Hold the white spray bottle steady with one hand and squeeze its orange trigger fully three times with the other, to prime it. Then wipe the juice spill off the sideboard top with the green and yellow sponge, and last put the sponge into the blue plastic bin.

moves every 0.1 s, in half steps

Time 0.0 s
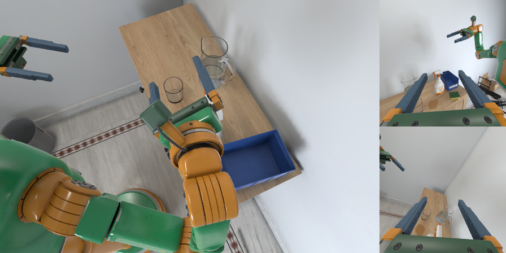C566 R487578313478529593587462532080e496611243 L416604339598508484485493401080e338635317

R497500498 L497500498
hold
Re498496489
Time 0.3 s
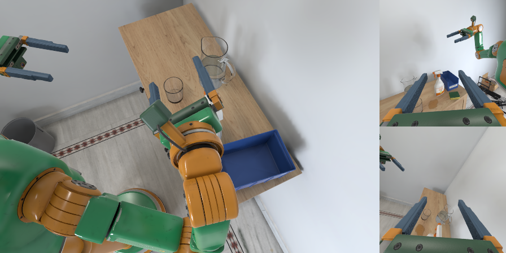C566 R487579312478529593587462532080e496611243 L416604338598508484485493401080e338635317

hold
R503504500499502502472e496496485
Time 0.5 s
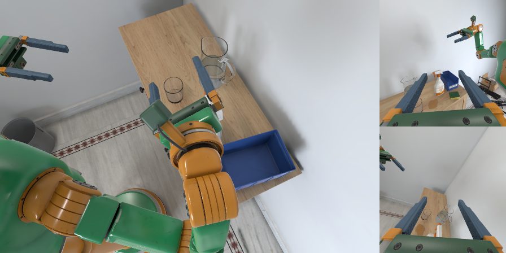C566 R487579312478529593587462533080e496610242 L416604338598508484485493401080e338635317

R515518506495506504500
R529536514490512507500 L498500499
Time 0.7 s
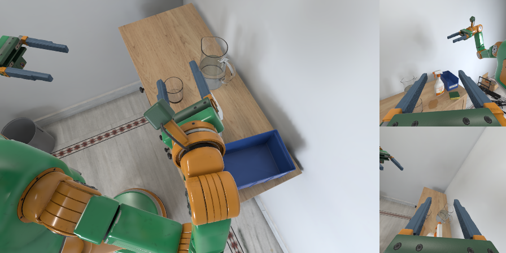C566 R489580313479530593588464532052e496610240 L416604338598508484485493401080e338635317

R543556522486520512500
R551572525485526517500
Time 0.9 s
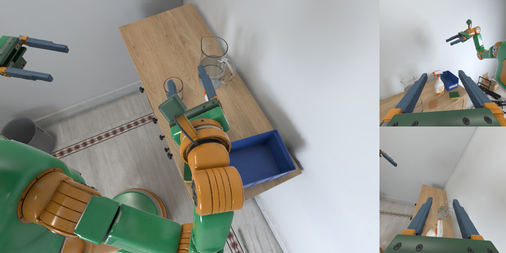C566 R494586316484534593591470527052e495612240 L416604339598508484485493401080e338635317

R549584524489530519500
R545590520494532518500
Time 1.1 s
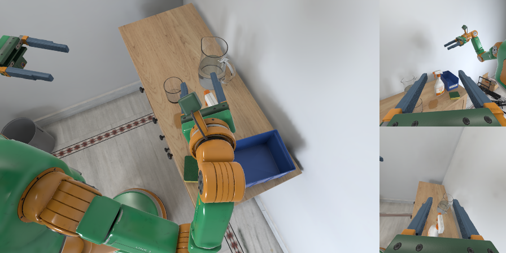C566 R500596319491537592596478518052e493617239 L416604339598508484485493401080e338635317

R538594516497532518500
R532596511500532517500
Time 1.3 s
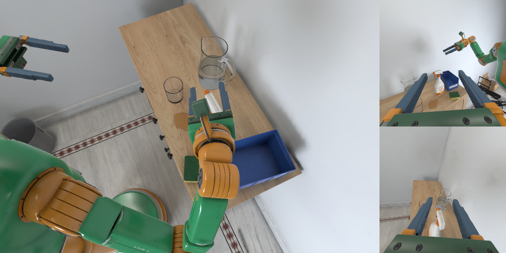C566 R504606322499538593599485507052e488624239 L416604339598508484485493401080e338635317

R522598507503534517500
R512600501505534516500
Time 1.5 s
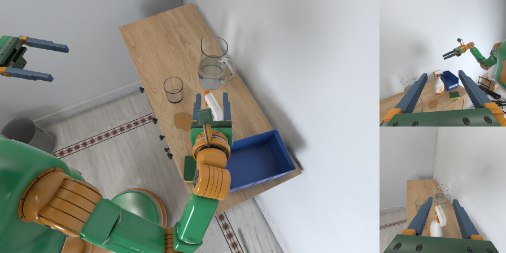C566 R508617323508537593599491494052e481631237 L416604338598508484485493401080e338635317

R504600495505534514500
R494602491503534512500
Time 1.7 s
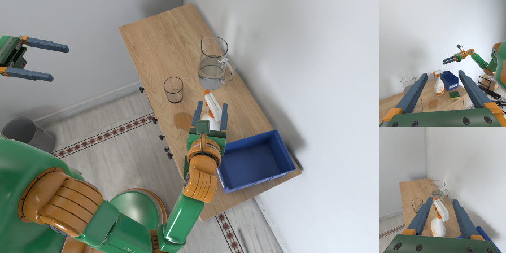C566 R508629323518535592598497482052e471638236 L416604339598508484485493401080e338635317

R485600487500534510500
R480598483498534506500
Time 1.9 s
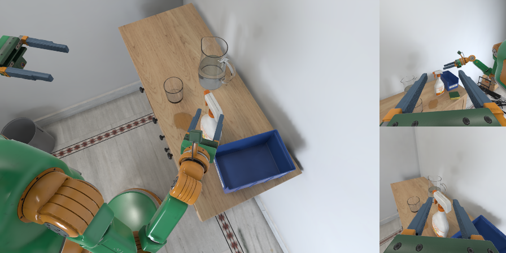C566 R507640321529535589595501469052e458643235 L416604339598508484485493401080e338635317

R474596478495532504500
R471586479492530504500
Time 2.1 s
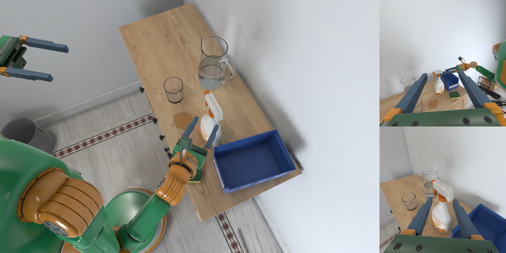C566 R504651319539536584590502457052e444645236 L416604339598508484485493401080e338635317

R474566481492524501500
R481544486492516501500
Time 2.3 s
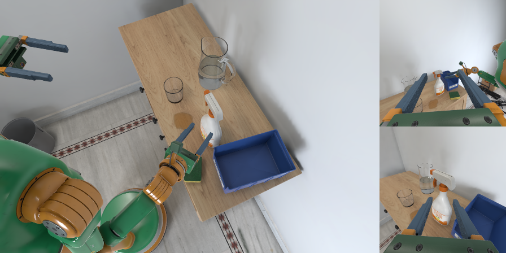C566 R501659318547539579586501448052e434644238 L416604339598508484485493401080e339635317

R492520491494506501500
R498506496
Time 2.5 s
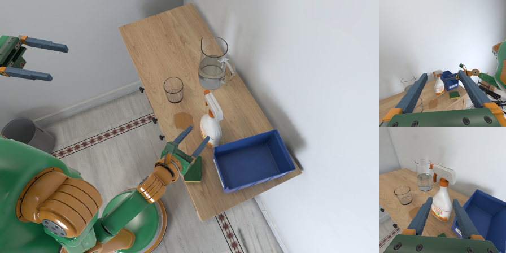C566 R500661317550540577584500446052e431644239 L416604339598508484485493401080e339635317

hold
hold
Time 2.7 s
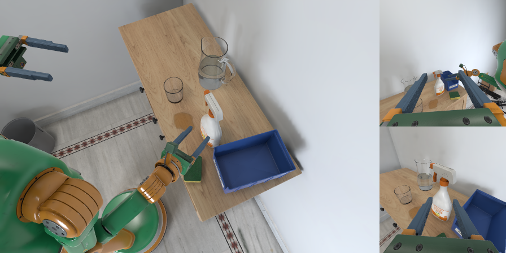C566 R500661317549541577584500446052e431644239 L416604339598508484485493401080e339635317

hold
hold
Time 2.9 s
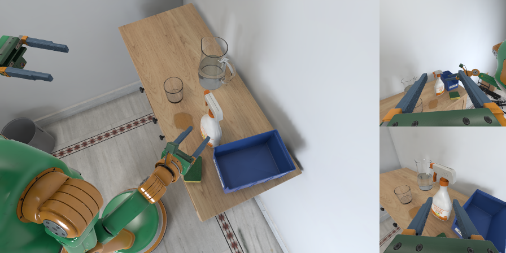C566 R500661317549541577584500446052e431644239 L416604339598508484485493401080e339635317

R500498497
hold
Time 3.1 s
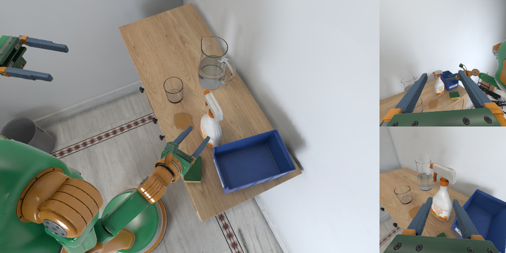C566 R500661317549541577584500446052e431644239 L416604339598508484485493401080e339635317

hold
R508504509
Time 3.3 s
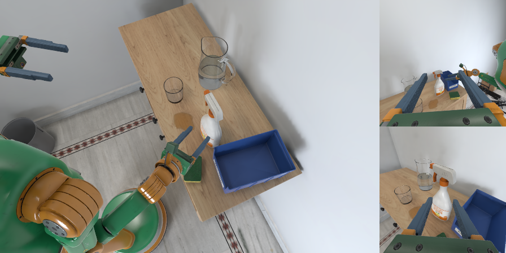C566 R500661317549541577584500446052e431644239 L416604339598508484485493401080e339635317

R517510525
R525514541
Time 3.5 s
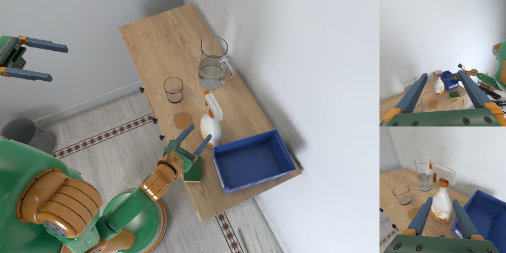C566 R502662319549541577584500446052e433645242 L416604338598508484485493401080e339635317

R534518552
R539520556500502500500
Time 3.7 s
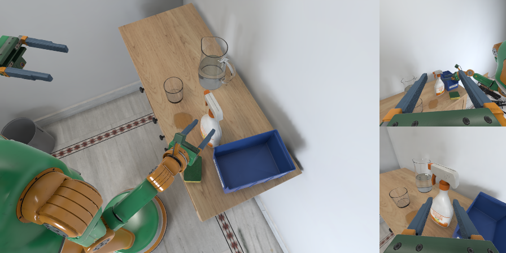C566 R506664325549541577584500446052e437647247 L416604339598508484485493401080e338635317

R535520553
R528516543
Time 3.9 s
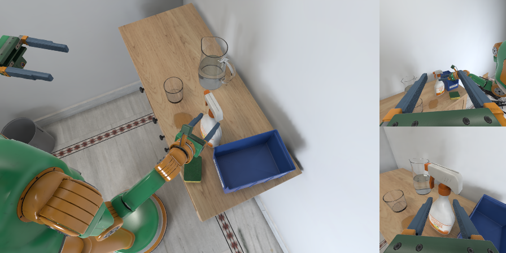C566 R510667332550541577584500446052e440648254 L416604339598508484485493401080e338635317

R520512530
R513506519
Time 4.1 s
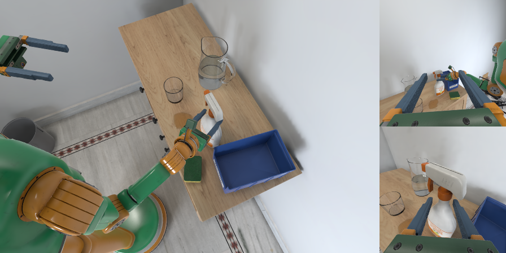C566 R513668336550541577584500445052e443649257 L416604339598508484485493401080e338635317

R509504512
R504502505
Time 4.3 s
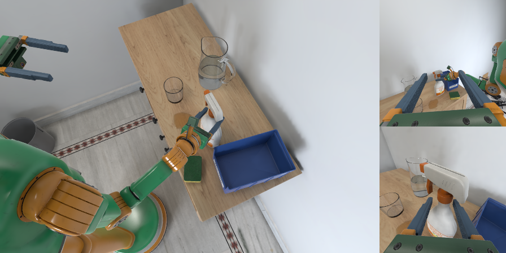C566 R514669337550541576584500445052e444649258 L416604339598508484485493401080e338635317

hold
hold
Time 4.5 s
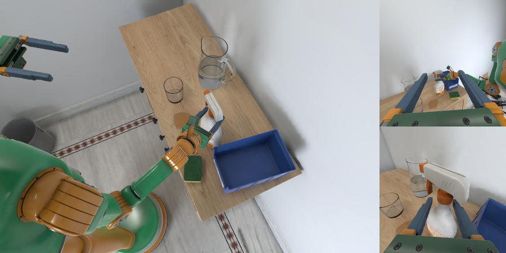C566 R514669338550541576584500445052e444649259 L416604339598508484485493401080e338635317

hold
R500500497500500500460 L500500497500500500460
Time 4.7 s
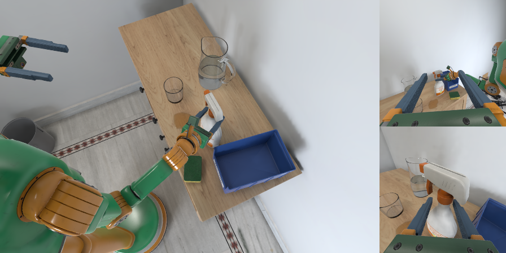C566 R514669338550541576584500445052e444649259 L416604339598508484485493401080e338635317

R500500497500500500460 L500500497500500500460
R500500497500500500462 L500500497500500500460
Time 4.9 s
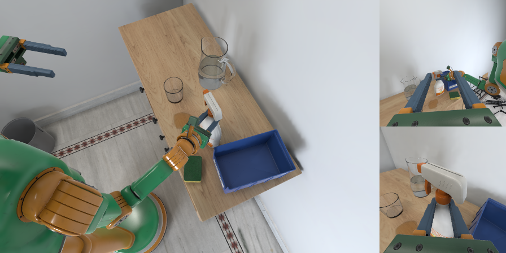C566 R514669338550541576584500445031e444649259 L416604339598508484485493401046e338635317

R498500499 L498500499500500500460
L498500499500500500473
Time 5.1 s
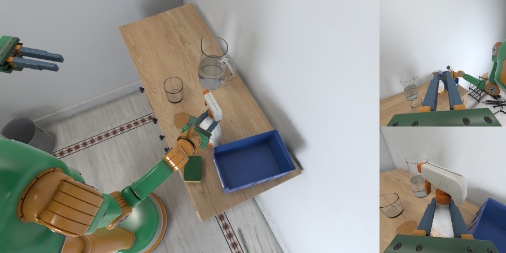C566 R514669337550541576584500445031e444649259 L416604338598508484485493401006e338635317

hold
hold
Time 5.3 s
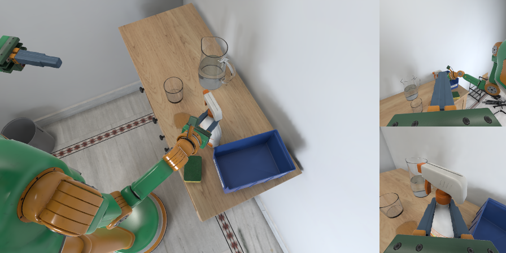C566 R514669338550541576584500445031e444649259 L416604339598508484485493401000e338635317

hold
R498490499 L501504498502500501500
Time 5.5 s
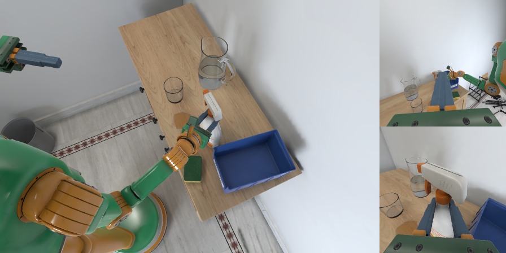C566 R514669338550541576584500445031e444649259 L416604339598508484485493401000e338635317

R498474499 L508512499502500507500
R495458496501494498500 L517520497505502511500
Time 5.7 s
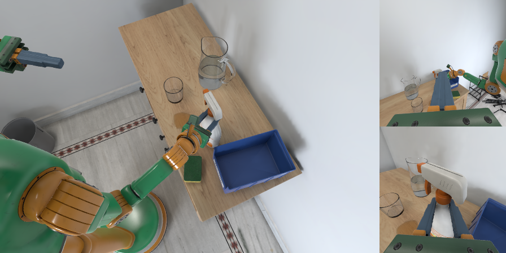C566 R514667338550542576584500445031e444649260 L417605339598510484485493401000e339635318

R485458494504482498500 L521526495505502514500
R476470492504474498500 L524530495505502516500
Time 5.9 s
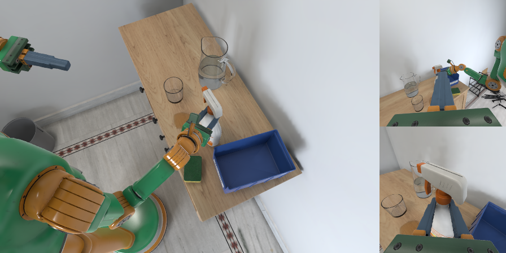C566 R512663338544542579587501451031e447649257 L420608339597516483484494401000e339634319

R469482492502470497500 L527534497507502518500
R460490493500468497500 L530538500506502519500
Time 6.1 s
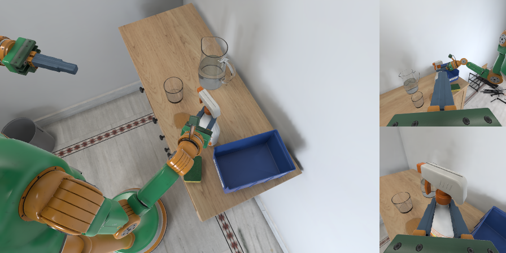C566 R509661337535541584592501461031e451648252 L424612339596523483483495402000e341633321

R455488494500466497500 L532540501507502520500
R448486497501466498500 L532540501507502520500
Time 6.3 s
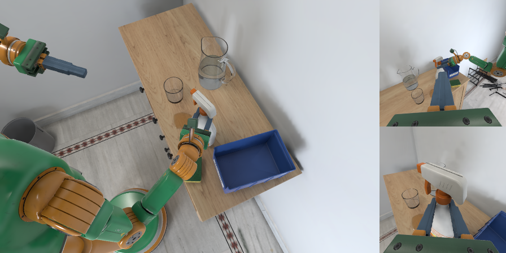C566 R505661336524542588596501473031e455647247 L428616339594530482483496402000e343632324

R441488496502466497500 L531540498507502520500
R434488496502466497500 L530540500506502522500
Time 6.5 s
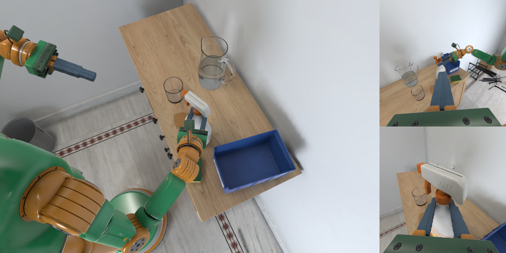C566 R499660336513541590599500486031e457646244 L432621339591538482482497402000e346631326

R431486496501466498500 L530540500506502522500
R430484498503468500500 L530540500507504520500
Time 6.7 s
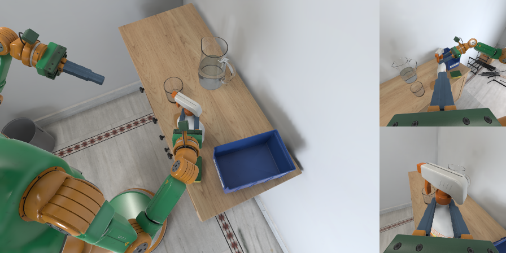C566 R491659335502542591600500498031e459645241 L435625340587546482481498402000e349629329

R431486496503468500500 L530538500507502520500
R441488496501472498500 L527536500507502520500
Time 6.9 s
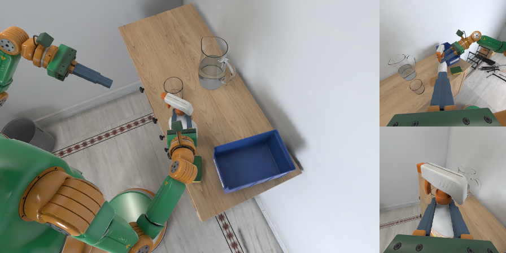C566 R484658335491541591600500510031e460644240 L439630340583553482479498402000e353628331

R455490497501478498500 L523530499505502516500
R470492498503486500500 L518526499505502514500
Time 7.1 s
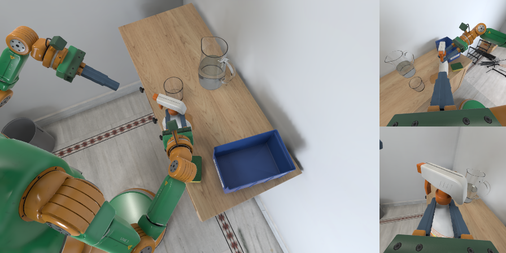C566 R479658335483541589598500518031e461644239 L442634340579559482478499402000e357627332

L516522499505500511500
R495494496500498500500 L508514499504500508500
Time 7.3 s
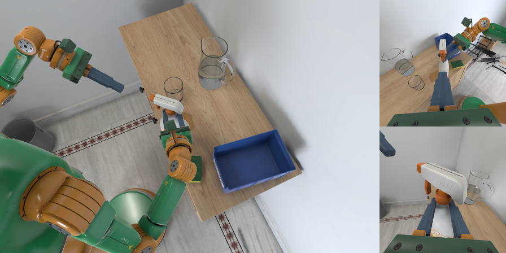C566 R478657335481541589598500521031e461643239 L445636340576563483478499402000e360626333

R497494498 L501504498
R497494498503500500500
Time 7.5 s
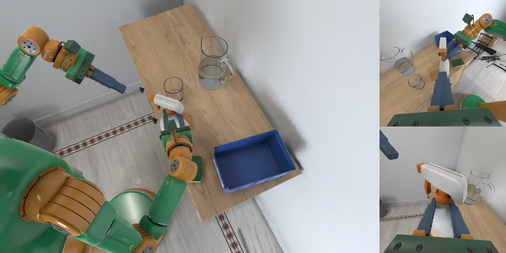C566 R478657335480541589598500521031e462643239 L445637340574565483478500402000e361626333

hold
hold
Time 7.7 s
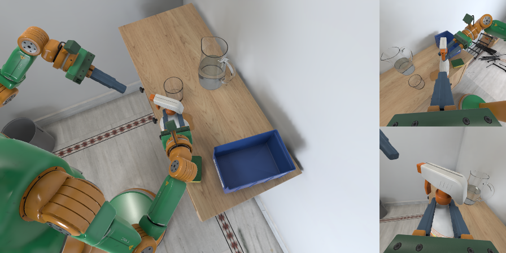C566 R478657335481540589598500521031e461643239 L445637340574565483478500402000e361626333

hold
R497496498
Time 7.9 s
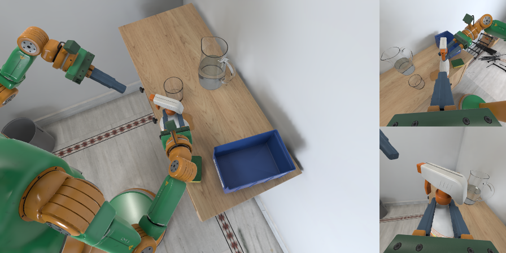C566 R478657335481541589598500521031e462643239 L445637340575565483478500402000e361626333

R496496499 L495498496
L494498495
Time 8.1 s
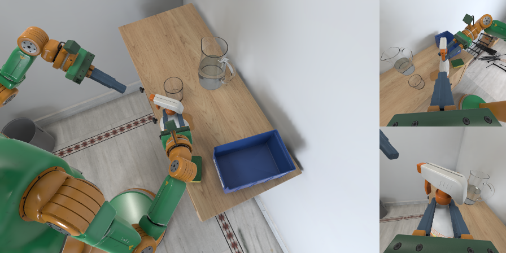C566 R478657335481541589598500521031e461643239 L445637340575565483478500402000e361626333

hold
hold
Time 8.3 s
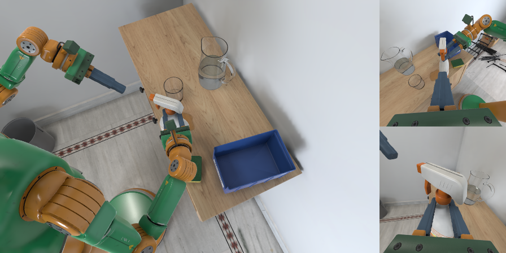C566 R478657335481541589598500521031e461643239 L445637340575564483478500402000e360626333

hold
L508508493
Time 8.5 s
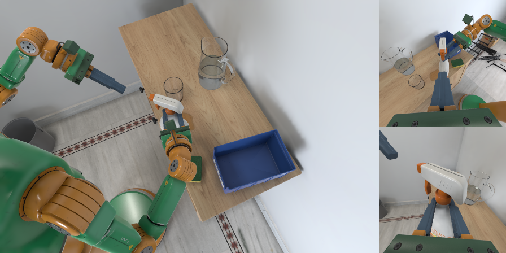C566 R478657335481541589598500521031e461643239 L445637340575564483478500402000e360626333

L522520491
L534530488
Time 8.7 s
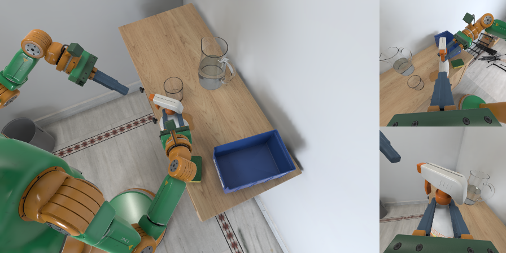C566 R478657335481541589598500521031e461643239 L448639339575564483478500402000e362626332

L543536485
L549540484
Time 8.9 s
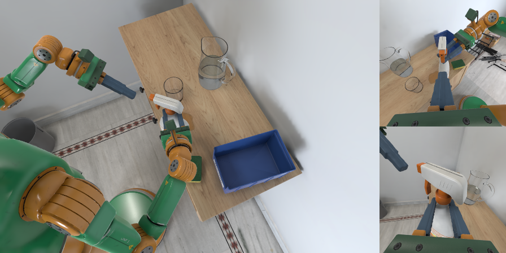C566 R478657335481541589598500521031e461643239 L453643338574565483478500403000e366628331

L548540485
L537532487501500498500
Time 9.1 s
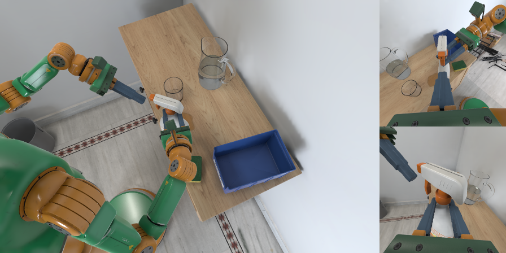C566 R478657335481541589598500521031e461643239 L459648337574565483477500403000e370629330

L525524489
L516516492
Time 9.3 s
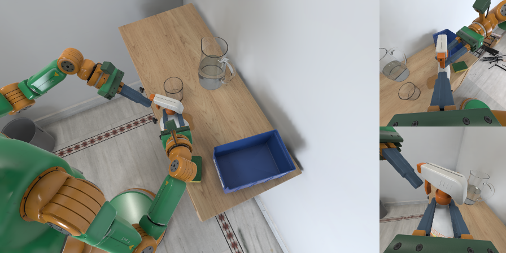C566 R478657335481541589598500521031e461643239 L462651335574565483477500403000e372629329

L512510494
L519506491e524500491
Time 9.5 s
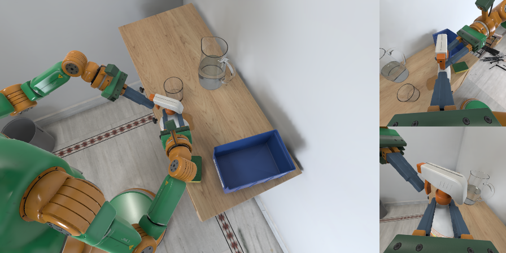C566 R478657335481541589598500521031e461643239 L464652335574564483477500403000e374629328

L528502488e533496489
L532502486500500500500e533494492
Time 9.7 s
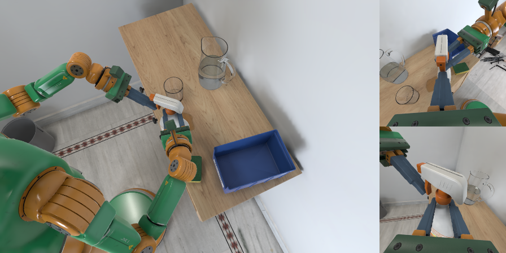C566 R478657335481540589598500521031e461643239 L467653334574565483477500403000e377629327

L532500484
L528498486
